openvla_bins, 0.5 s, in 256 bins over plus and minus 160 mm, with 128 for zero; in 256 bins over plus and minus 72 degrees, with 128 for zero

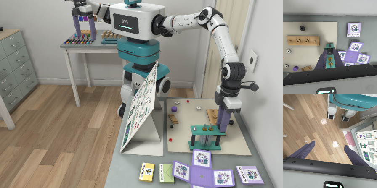R -318 -336 1213, 3 84 55, 76 33 -56, 128. L 337 135 888, 3 84 55, 7 54 -84, 26. Base. Camera 1539, -3 -84 -55

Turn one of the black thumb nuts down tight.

128 128 128 128 128 128 255 128 128 128 131 212 183 44 128 128 128
